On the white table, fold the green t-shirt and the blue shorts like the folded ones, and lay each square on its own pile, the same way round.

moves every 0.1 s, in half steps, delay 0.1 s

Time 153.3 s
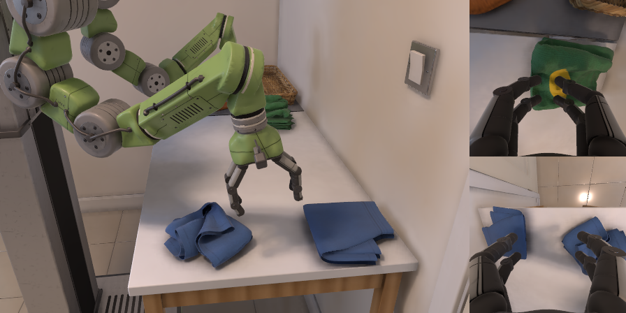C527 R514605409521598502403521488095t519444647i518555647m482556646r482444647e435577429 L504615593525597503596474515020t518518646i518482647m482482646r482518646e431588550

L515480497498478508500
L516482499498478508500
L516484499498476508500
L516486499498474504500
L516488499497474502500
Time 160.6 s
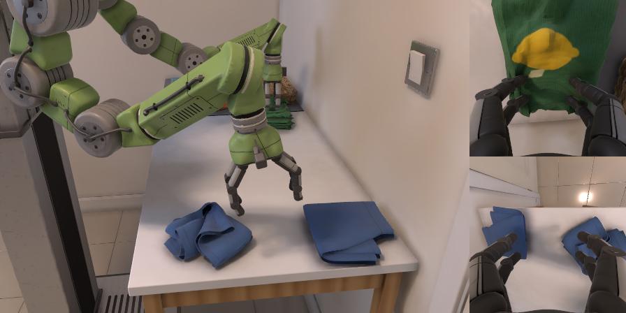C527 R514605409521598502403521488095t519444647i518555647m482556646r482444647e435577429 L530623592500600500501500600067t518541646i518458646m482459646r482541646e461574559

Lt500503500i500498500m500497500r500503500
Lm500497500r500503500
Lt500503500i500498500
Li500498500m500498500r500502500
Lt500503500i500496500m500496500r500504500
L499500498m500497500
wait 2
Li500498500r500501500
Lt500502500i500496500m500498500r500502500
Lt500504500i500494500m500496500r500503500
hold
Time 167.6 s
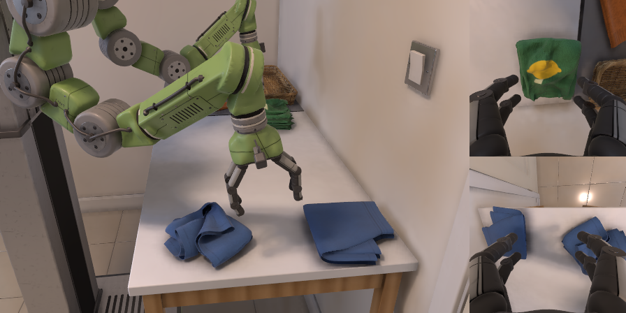C527 R513605409521598503403521488095t519444647i518555647m482556646r482444647e435577429 L515603592518598503501497600094t518555647i518445646m482445646r482555646e447580557

L497498499
Le498484497
hold
hold
L493506500499500503500m500499500r500501500
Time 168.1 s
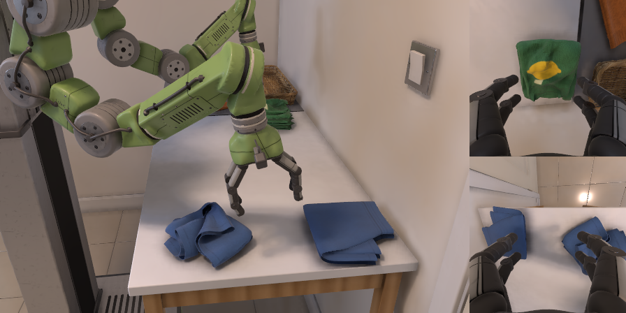C527 R514605409521598502403521488095t519444647i518555647m482556646r482444647e435577429 L515603592517598503501497600094t518555647i518445646m482445646r482555646e446579557

L491514501499500506500t500503500i500497500m500497500r500503500
L488518501500500507500
L487520502498500508500
L486526500499500510500
L486528500499500510500m500499500r500501500
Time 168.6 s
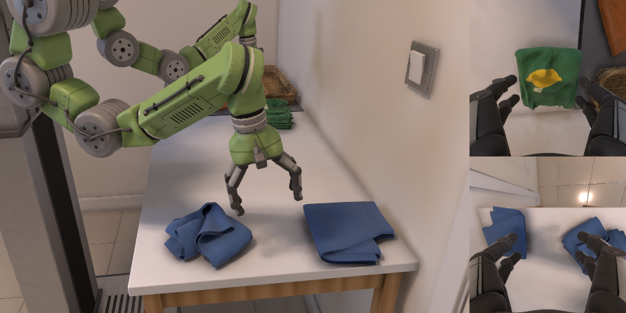C527 R514605409521598502403521488095t519444647i518555647m482556646r482444647e435577429 L512609593510600502501498600099t518558647i518443646m482443646r482557646e446579556

L486528500498500511500
L488530501498500511500
L491530501
L491530501499500503500
L491528501499500503500
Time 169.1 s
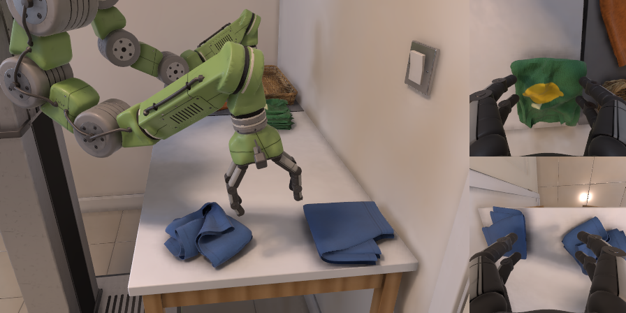C527 R514605409521598502403521488095t519444647i518555647m482556646r482444647e435577429 L510617593502600500501500600099t518558647i518443646m482442646r482558646e446581556

L493524500499500503500
L494520499501500502500
L494518499501500502500
L497510499
hold
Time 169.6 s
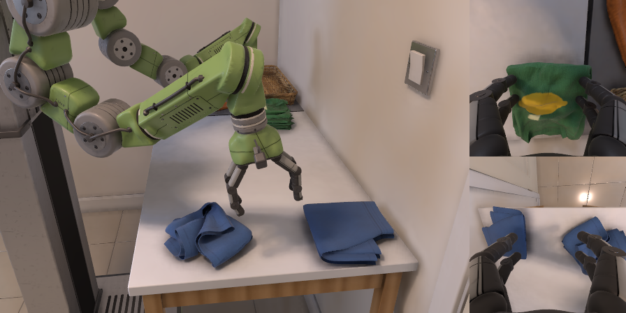C527 R514605409521598502403521488095t519444647i518555647m482556646r482444647e435577429 L509623593500600500501500600099t518558647i518442646m482442646r482558646e445583556

L497500499
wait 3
L497500499
L497504499
L499508498
L500508500
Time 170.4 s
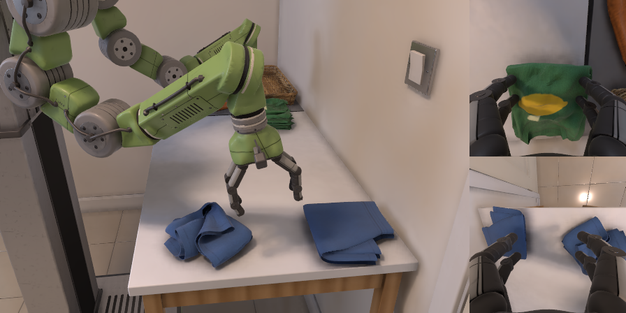C527 R514605409521598503403521488095t519444647i518555647m482556646r482444647e435577429 L508624593500600500501500600099t518558647i518442646m482442646r482558646e445584556

L498508501
L497508499t501501500
hold
Li500500501
L497506499r500500501
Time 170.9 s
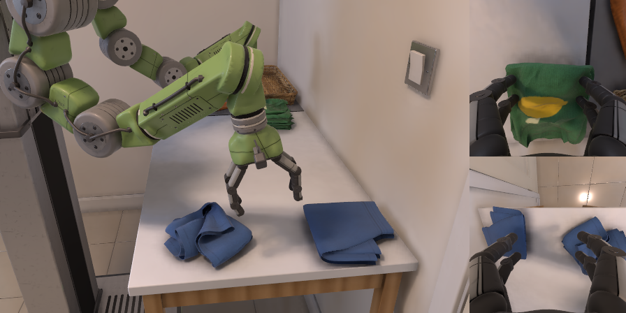C527 R513605409521598503403521488095t519444647i518555647m482556646r482444647e435577429 L509625593500600501501499600100t519558647i518442646m482442646r482558646e445584556

L497508499
L497508499r500499501
L497508499i500501500
hold
L497508499
L497510499t499500500m500500501
hold
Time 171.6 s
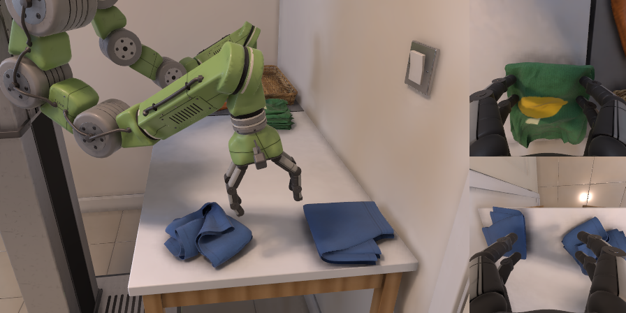C527 R513605409521598503403521488095t519444647i518555647m482556646r482444647e435577429 L509626593501600501501499600101t519558647i518442647m482442646r482559647e445585555

hold
Lr500498500
Li500501500
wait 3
L497510499
Lt501499501i500502501m500500499
Lr500498501
Lt501500500
hold
hold
L497496499i500502500
L497492499m500500501
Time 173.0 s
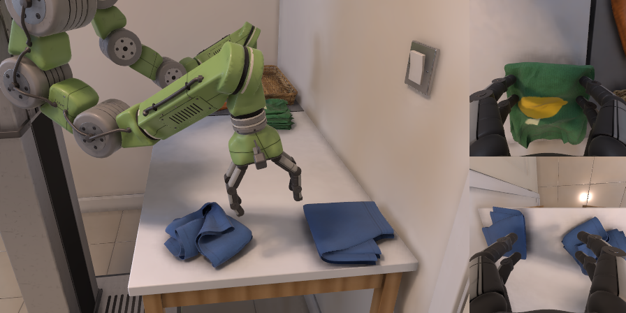C527 R513605409521598503403521488095t519444647i518555647m482556646r482444647e435577429 L509626593501600501501499600101t519558647i518442647m482442646r482558646e445585555

L497490499498500501500i500502500
L494482499498500501500
L496474498t499500500i500499500
L497470499
L500468500499500498500r500501500
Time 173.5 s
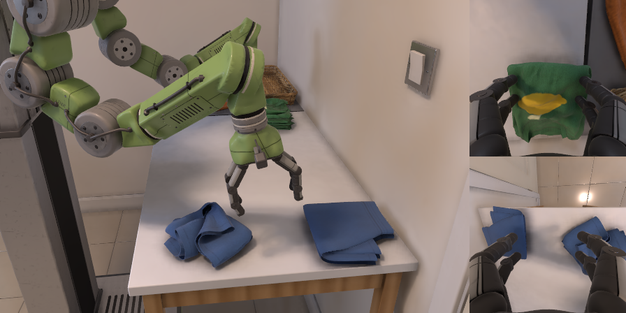C527 R514605409521598502403521488095t519444647i518555647m482556646r482444647e435577429 L508621593500600500501500600099t519558647i518443647m482442647r482557647e445582556

L500468500
L499468498501500494500
L502468496501500490500
L505468497501500490500
L508470497501500490500
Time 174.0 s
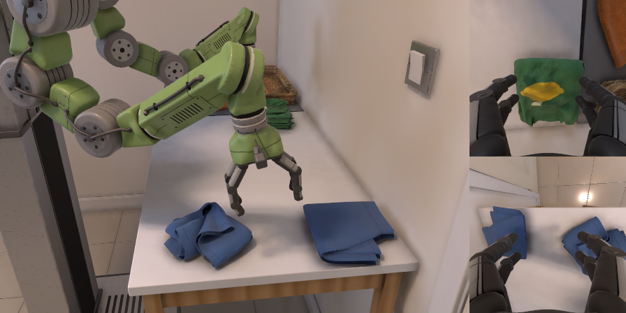C527 R514605409521598502403521488095t519444647i518555647m482556646r482444647e435577429 L509613593504600500501500600100t518558647i518442647m482442647r482558647e445580556

L508472497502500492500
L511472498502500492500
L511476498502500492500
L509478496500500493500
L509480496500502493500
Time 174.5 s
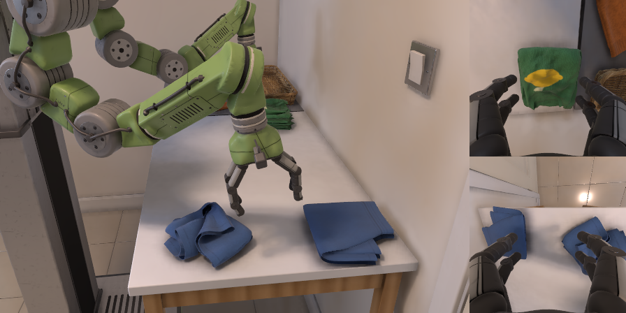C527 R514605409521598502403521488095t519444647i518555647m482556646r482444647e435577429 L512605592513599501501498600100t518558647i518442647m482442647r482558647e445578556

L508484497501500494500
L503490498501500497500
hold
hold
hold
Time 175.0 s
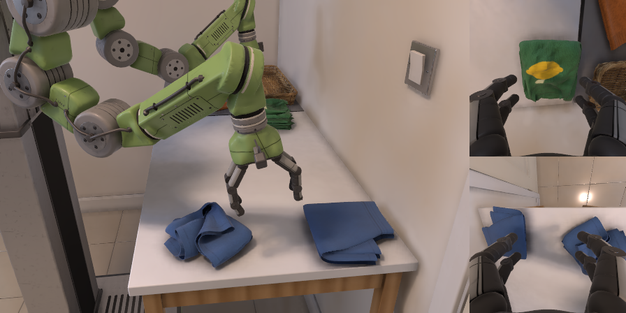C527 R514605409521598502403521488095t519444647i518555647m482556646r482444647e435577429 L514603592516599501502498600100t518558647i518442647m482442647r482558647e446578557

hold
L497498499
R497492499e502492499 L497492499e500492500
R497478499e502478499 L497478499e500480500
R499464498e502466499 L497464499e501466502
R497452499e504456499 L497452499e503456501
R497444499e504450499 L497442499e503448501
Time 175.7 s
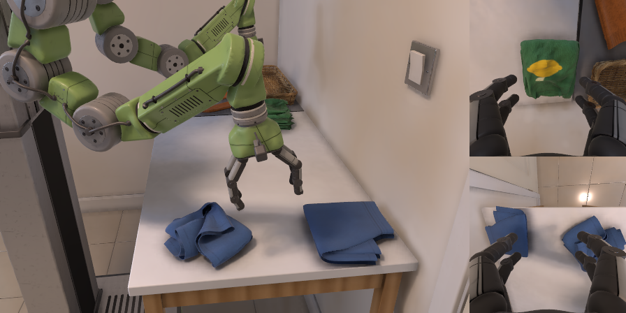C527 R514601409521598503403521488095t519444647i518555647m482556646r482444647e435573429 L514598592516599502502498600100t518558647i518442647m482442647r482558647e446574557

R497448499e503450501 L497446499e503450501
R497452499e502454499 L497452499e501454502
R500458500e502458499 L499458498e500458500
R500458500e502458499 L499458498e500458500
R497456499e502456499 L497456499e501458502
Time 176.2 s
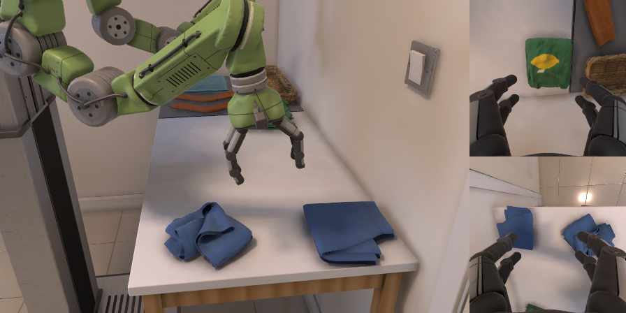C527 R514586409521598502403521488095t519444647i518555647m482556646r482444647e435557429 L514583592516599501502498600100t518558647i518442647m482442647r482558647e446558557

R497458499e500458500 L497456499e501458502
R497460499e500460500 L497458499e500458500
R497466499e500464500 L497466499e500464500
R497478499e500474500 L499478498e500476500
L499490498
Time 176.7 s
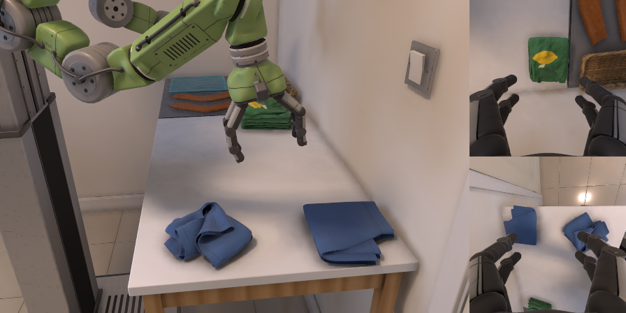C527 R513575409521598503403521488095t519444647i518555647m482556646r482444647e435547429 L514573592516599501502498600100t518558647i518442647m482442647r482558647e446548557

hold
hold
hold
hold
B498498500
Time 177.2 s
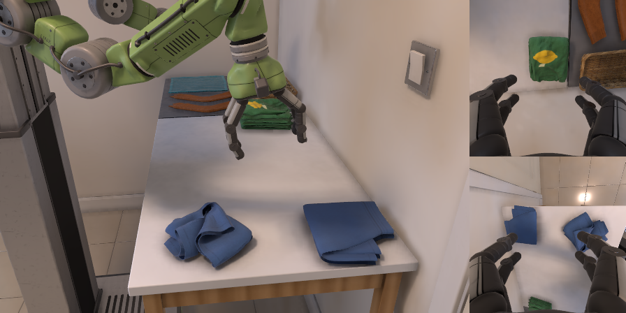C527 R513575409521598503403521488095t519444647i518555647m482556646r482444647e435547429 L514573592516599501502498600100t518558647i518442647m482442647r482558647e446548556

R499498498 B491490500
B481478500
B472468500
B468463500
B468463500
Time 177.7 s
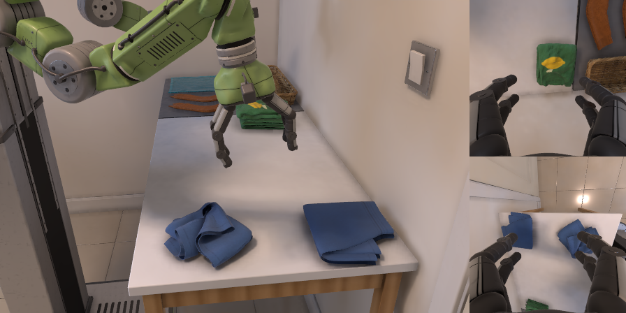C527 R506575398520598502403520488095t519444647i518555647m482556646r482444647e428547420 L507574582516599501502499600100t518558647i518442647m482442647r482558647e439548547

B473469500
B482480500
B494492500
hold
hold
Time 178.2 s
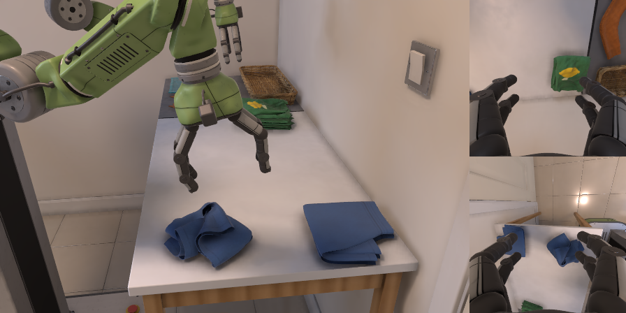C527 R496575383521598503403521488095t519444647i518555647m482556646r482444647e419547405 L497572566517599502502498600100t518558647i518442647m482442647r482558647e430548532

hold
hold
hold
hold
hold
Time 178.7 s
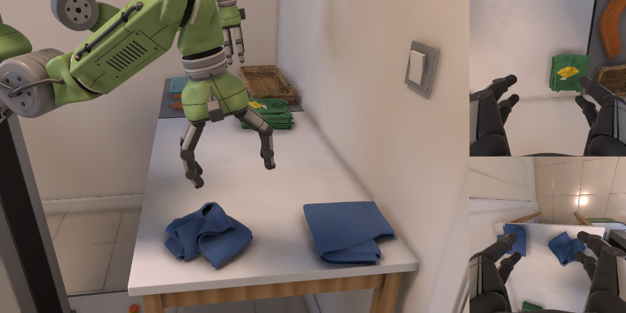C527 R497575384521598503403521488095t519444647i518555647m482556646r482444647e419547405 L498572567516599502502498600100t518558647i518442647m482442647r482558647e430548532

hold
hold
R499502496501502502500t500503500i500498500m500497500r500503500 L495504489501506502500t500498500i500502500m500502500r500498500
R494502484501506502500t500508500i500493501m500492501r500508501 L487502473502514503500t500494501i500508501m500507501r500493501
R492504477501508502500t500504500i500498500m500498500r500502500 L484502465502516503500t500498500i500501500m500501500r500499500
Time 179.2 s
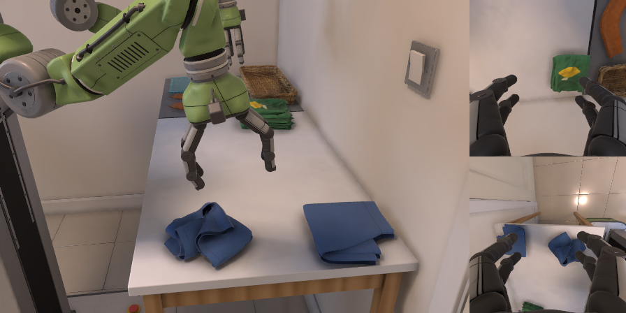C527 R498576384520598503403520490091t519447647i518554647m482553647r482447647e419547405 L498574565515599502507497600096t518556647i518444647m482444647r482556647e429548530

R493504476502508503500t500503500i500496500m500495500r500505500 L486504461502516503500t500497500i500504500m500504500r500497500
R496506476502508503500i500497500 L486506461502518506500t500498499i500502499r500498499
R497506478502510503500t500501500i500496500m500495500r500504500 L489508462502520506500i500503499m500503499
R497508478502510503500t500502500i500496500m500496500r500504500 L488510460501520504500t500497500i500504500m500504500r500497500
R496508476502510503500t500504500i500496500m500495500r500505500 L485510460501520504500t500497500i500505500m500504500r500496500
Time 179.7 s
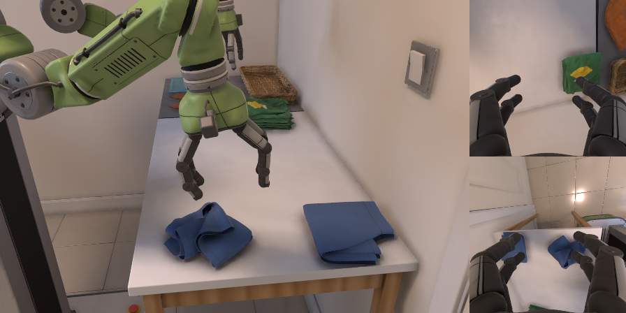C527 R497578377517599503401517499082t519450647i518548647m482547647r482452647e421547402 L494576554511599501524496597087t518552646i518449646m482448647r482552647e425548525

R493508476503510505500i500496500m500496500 L484510458502522506500t500497500i500505500m500505500r500496500
R492508474503512505500t500503500i500496500m500495500r500505500 L483510453504524507500t500497500i500505500r500496500
R496508472502512503500t500503500i500496500m500496500r500504500 L482510452504524507500t500497500i500504500m500504500r500496500
R496512472503512505500t500505500i500496500m500495500r500505500 L484510451502524506500t500495500i500505500m500505500r500496500
R496510472503512505500t500504500i500496500m500496500r500504500 L486512450502524506500t500497500m500505500r500496500
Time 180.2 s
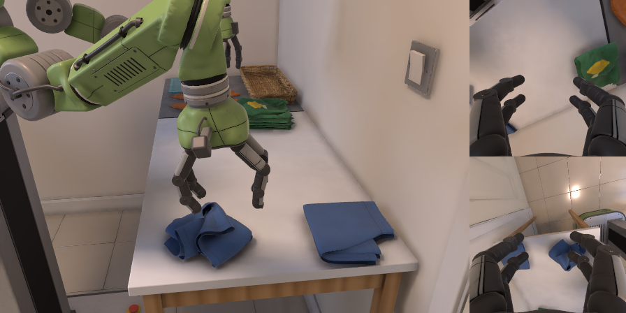C527 R496580370513599505401513509072t519455647i518543647m482542647r482458647e423546400 L490578543506600502543495590076t518548646i518455647m482454647r482547647e421548519

R494512473503512505500t500505500i500495500m500495500r500505500 L484512448503526508500t500495500i500505500m500505500r500495500
R493512471503512505500t500505500i500495500r500504500 L482512447503526508500i500504500m500505500r500495500
R493512471503514505500t500505500i500495500m500495500r500505500 L481514446502528506500t500495500i500505500m500505500r500495500
R493512471503514505500t500505500i500495500r500504500 L481514443502528506500t500495500i500504500m500505500r500495500
R493512471501514504500t500505500i500495500m500495500r500505500 L481514443503528508500t500495500i500505500m500505500r500495500
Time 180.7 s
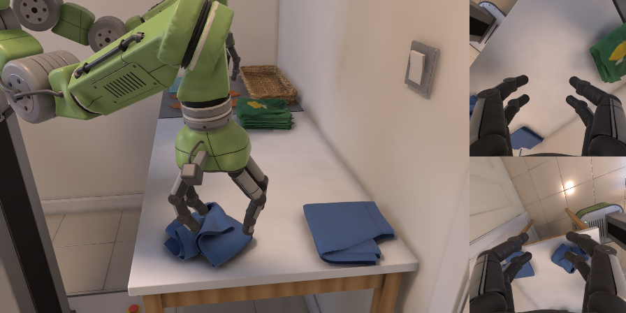C527 R495584362508599508403506522057t519463647i518536647m482535647r482465647e427546395 L486582527500600505567496574062t518540646i518462647m482462647r482539647e415548512

R493512471502514506500t500505500i500495500m500496500r500504500 L481514443503530508500t500495500i500504500m500505500r500495500
R494514473503514505500t500505499i500492498m500492498r500508498 L482516440503530508500t500495500i500505500m500505500r500495500
R492514474503514505500t500515496i500478494m500478494r500522494 L482516440503530508500t500495500i500504500m500505500r500495500
R492514474503514505500t500504500i500496500m500496500r500504500 L479516440502530506500t500495500i500505500m500505500r500495500
R492514474501516502500i500501501 L479516440499530503500t500495500i500504500m500504500r500495500
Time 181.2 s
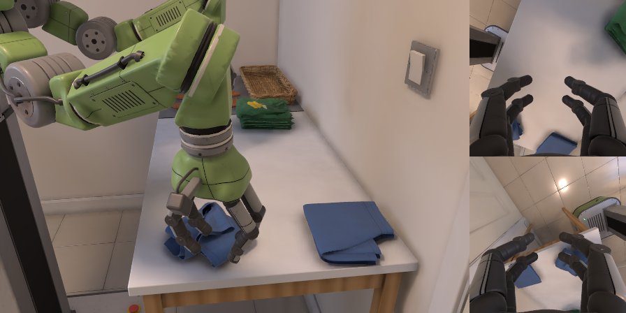C527 R493588355504599510406500534030t518475645i518521644m482521644r482479644e430546392 L481586512495600509584499555050t518533646i518468647m482468647r482533647e411548508

R492514477498516501500t500497502i500506503m500507503r500493503 L479516440497528502500i500506499m500506499r500494499
R490514478498516501500t500500501 L478516438496528501500t500487496i500520494m500520494r500480494
R492514477499516498500 L478518438497530499500t500496500i500503500m500503500r500497500
R493516478499516498500 L479518440497530499500t500491498i500511497m500512497r500488497
R491514479498516501500 L479518440497530499500t500504502i500492503m500492503r500507503
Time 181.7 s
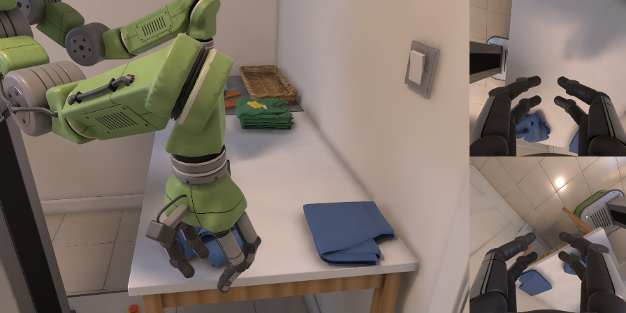C527 R492593347505599509412500548036t519474647i518526647m482526646r482474647e430548389 L476591494497600509596500529027t518523645i518480644m482480645r482520645e406551505

R491514479498516501500 L479518437497528499500i500494502
R492514481499516498500 L479518437497528499500m500492502
R493514483499514498500 L481518438496530501500
R492514484498514501500 L479518440496530501500r500501500
R492514484498514501500 L479520440497530499500
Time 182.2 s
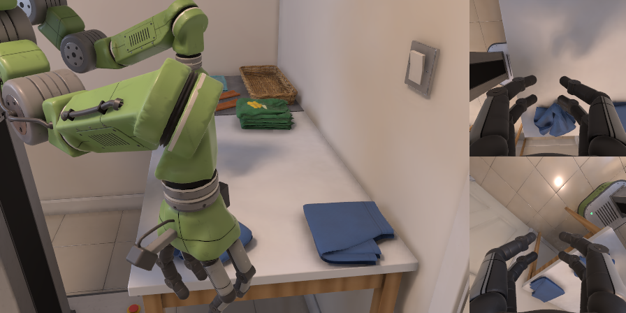C527 R490598342506600508420500560036t519474647i518526647m482526646r482474647e430551387 L471597476499600507600501501036t518526646i518474647m482474647r482526647e404555502

R493512486500512500500 L482518440497528499500
R491512487500512500500 L482518440497528499500
R492512488499512498500 L483518439497528499500
R493510490497510499500 L484518441497528499500
R493508490498510501500 L486516442496528501500
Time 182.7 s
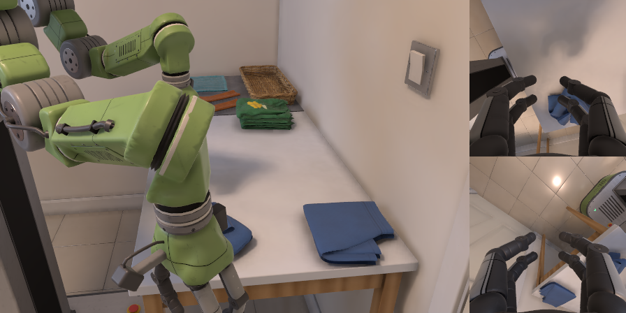C527 R489602337506600506429500570036t519474647i518526647m482526646r482474647e429553385 L467603458501600506596500471036t518526646i518474647m482474647r482526647e405558498

R493508490500510500500 L487518444496524501500
R494508492500508500500 L488518446497518499500
L488516446497516499500
L488516446497514502500
R498498501499500498500 L489516447497514502500
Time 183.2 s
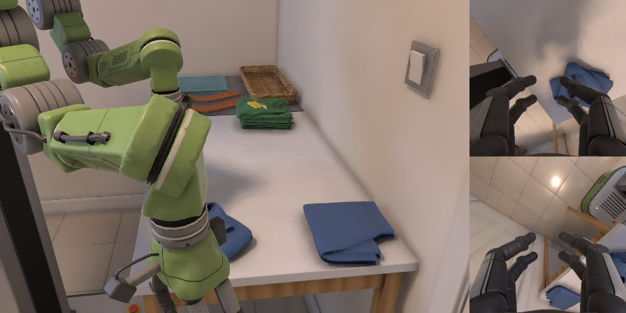C527 R488604335506600506433500574036t519474647i518526647m482526646r482474647e429553385 L464607443501600504589501455036t518526646i518474647m482474647r482526647e407559493

L490514449497514499500
L491514451497514499500
L492516452496514501500
L492514455496514501500
L492514455498512501500
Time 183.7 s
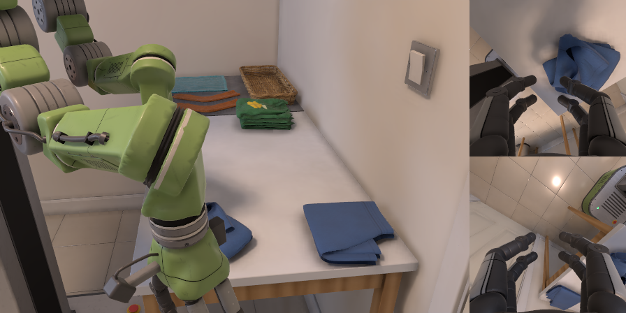C527 R488604335507600506433500574036t519474647i518526647m482526646r482474647e429554385 L462612427501600502582501443036t518526646i518474647m482474647r482526647e411559484

L493512457498512501500
L494512458497512499500
L493512461497512499500
L493512464497512499500
L496510465497510499500
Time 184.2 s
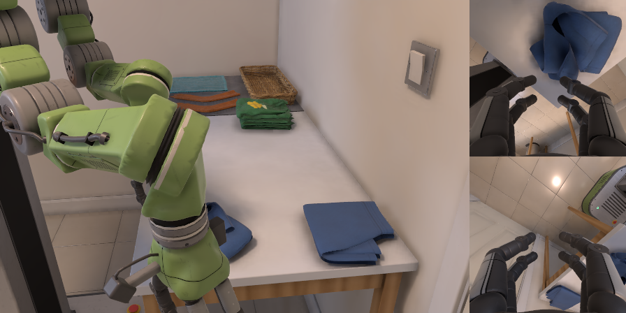C527 R488604335507600506433500574036t519474647i518526647m482526646r482474647e429554385 L461616416500600501575500434036t518526646i518474647m482474647r482526647e414557477

L495510467498508501500
L496508469498508501500
L497508473497508499500
L496504483
hold
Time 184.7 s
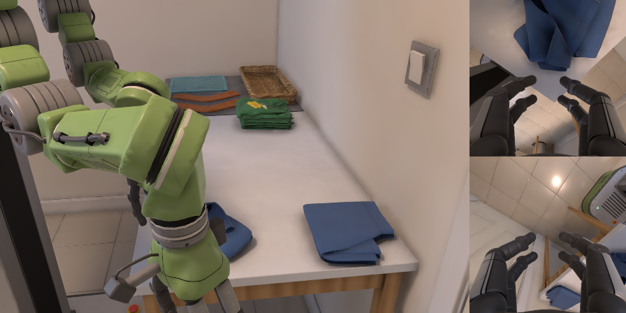C527 R488604335507600506433500574036t519474647i518526647m482526646r482474647e429554385 L460619408500600500570500429036t518526646i518474647m482474647r482526647e416555471

hold
hold
hold
hold
R497496502 L498500504
hold
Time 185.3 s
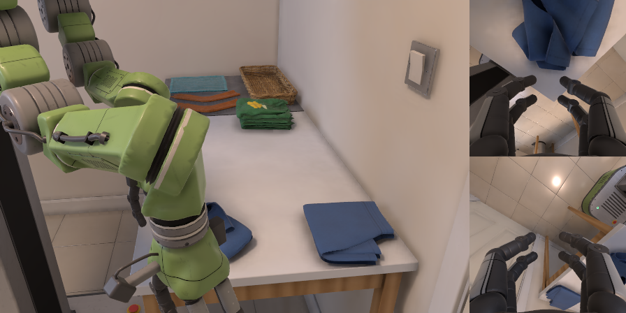C527 R488604335507600506433500574036t519474647i518526647m482526646r482474647e429554385 L460619408500600500570500429036t518526646i518474647m482474647r482526647e416555471

hold
R497498502
hold
L497500502500502500500t500498500i500502500m500502500r500498500
L498506501t500496499i500507498m500507498r500493498
L499514498500502500500t500498500i500502500m500502500r500498500
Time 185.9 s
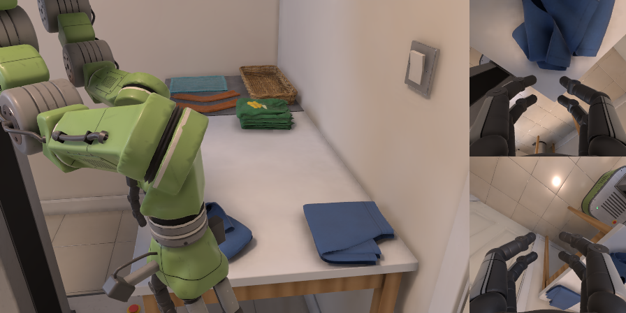C527 R488604335507600506433500574036t519474647i518526647m482526646r482474647e429554385 L460620408500600500569500428033t518525646i518476646m482476646r482524647e416555471

L498518497500502500500t500495499i500508498m500507498r500492498
L498520497500502500500t500501501i500498501m500498501r500502501
L499522498500502500500
L500524500499504498500t500502501
L500526500499504498500
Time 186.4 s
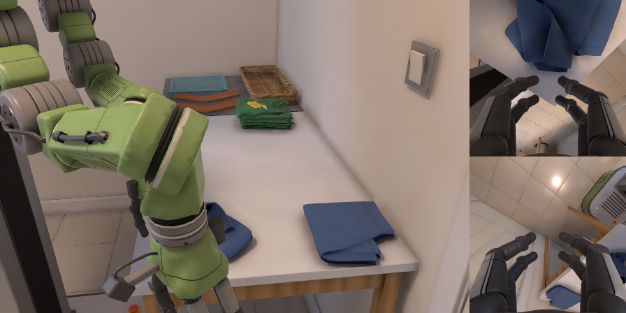C527 R488604335507600506433500574036t519474647i518526647m482526646r482474647e429554385 L460626407500600500568500426031t518524647i518477647m482477646r482523647e416556470

L500526500500504500500
L501524502500504500500r500501500
L501524502
L501522504
L503520508
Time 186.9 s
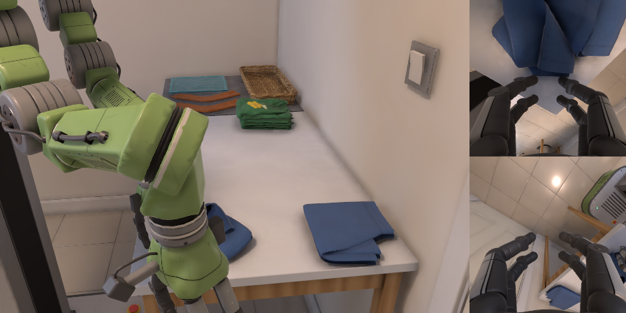C527 R488604335507600506433500574036t519474647i518526647m482526646r482474647e429554385 L461633407500600500566501425031t518524647i518476647m482476647r482524647e417555469

L506516508
L506512508
hold
L499500503
hold
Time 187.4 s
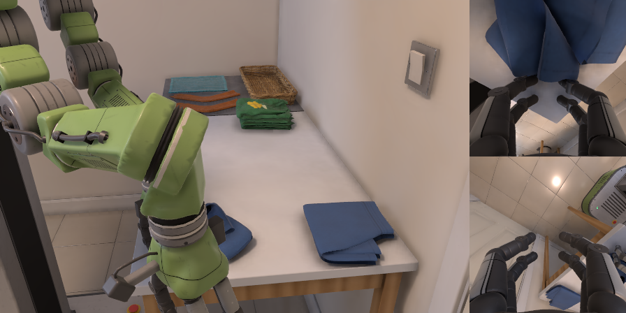C527 R488604335507600506433500574036t519474647i518526647m482526646r482474647e429554385 L462636408500600500566500425031t518524647i518476647m482476647r482524647e418556469

hold
L498500501
L498504501
L497506502
L497506502
L498506501
L497508502
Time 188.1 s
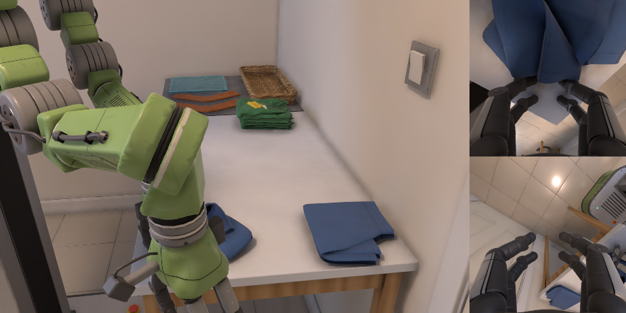C527 R488604335507600506433500574036t519474647i518526647m482526646r482474647e429554385 L463637408500600500566500425031t518523647i518476646m482476647r482524647e419556469

hold
L498506504
Lt501502500
hold
hold
Lt500502501
L496504505t500502501
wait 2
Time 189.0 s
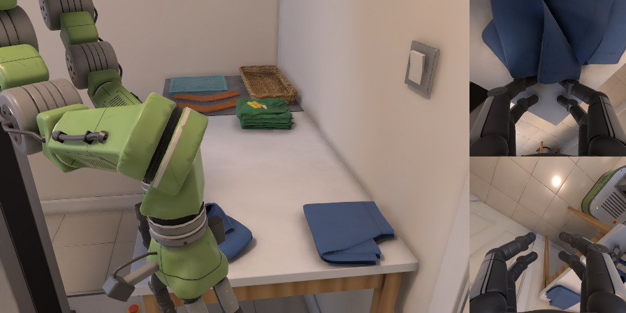C527 R488604335507600506433500574036t519474647i518526647m482526646r482474647e429554385 L463638408500600500566500425031t519524646i518476646m482476647r482524647e419556469

Lt500499501i500502501m500502500r500498500
L498504501t500493498i500510498m500510497r500489497
L498506501t500484495i500522492m500523492r500477492
L498506501t500475489i500534483m500535483r500465483
L500502500t500475488i500533481m500533481r500467481
L500500500t500484493i500521489m500522489r500478489
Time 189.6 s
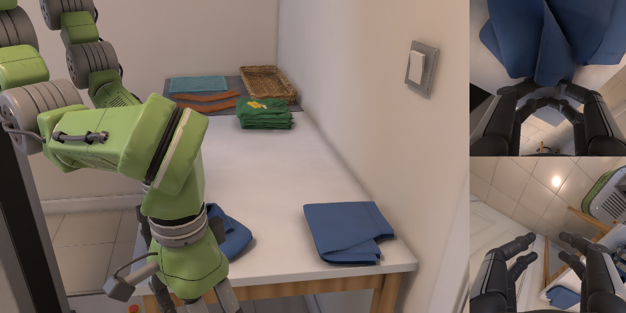C527 R488604335507600506433500574036t519474647i518526647m482526646r482474647e429554385 L463638407500600500566500425000t519509642i518494640m482495640r482505640e419555468

L500502500t500486494i500519491m500519491r500481491
L500502500
L500504500t500483491i500524487m500524486r500476486
L500506500t500481490i500527485m500526484r500473484
L500506500t500480489i500528483m500527482r500472482
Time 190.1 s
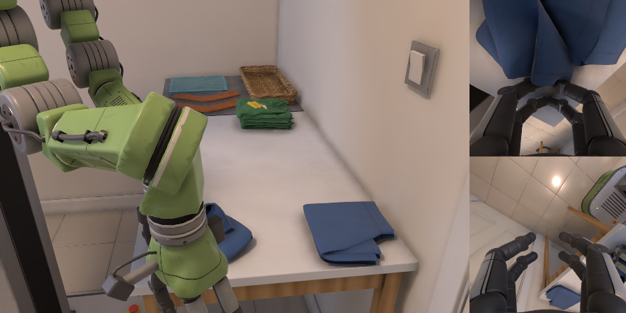C527 R488604335507600506433500574036t519474647i518526647m482526646r482474647e429554385 L464638407500600500566500425000t519508643i518494641m482495642r482505642e420554467

L500504500t500479489i500529483m500528482r500471481
L500504500i500530482m500529481
Lt500479488
Lt500479488r500470480
Li500531481
hold
Lm500530480
Lt500478487
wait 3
L493496497
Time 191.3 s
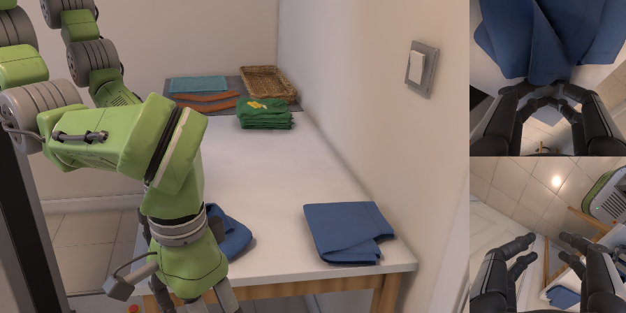C527 R488604335507600506433500574036t519474647i518526647m482526646r482474647e429554385 L464638406500600500566500425000t519508643i518494642m482495642r482505642e420554466

L488490493
L487484492498502501500i500531480
L486482493
L486482497
L485482503
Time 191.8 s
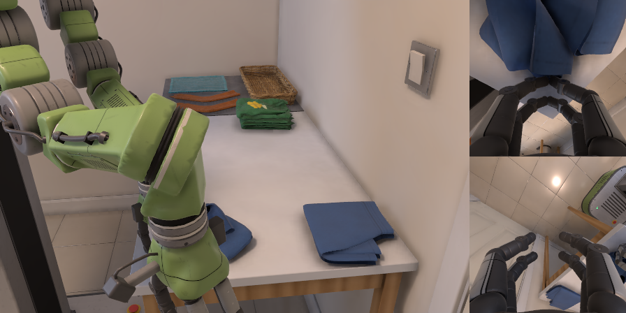C527 R488604335507600506433500574036t519474647i518526647m482526646r482474647e429554385 L461635404500600500565500424000t519508644i518494642m482495642r482505642e419554466

L484484508
L483486514
L480486521
R498498504 L479486526
R496500515 L478486532
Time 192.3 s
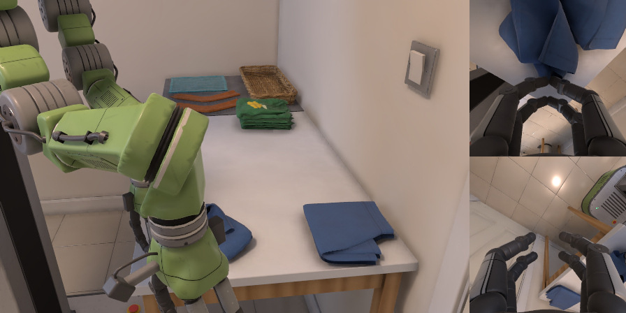C527 R488604335507600506433500574036t519474647i518526647m482526646r482474647e429554385 L457631407500600499565500424000t519508644i518494642m482495642r482505642e415557471

R496500527498502501500 L478486536
R494500535 L481488539
R494502538499500503500 L483488540
R494504542498500504500 L488490539
R496504544497502502500 L491490537
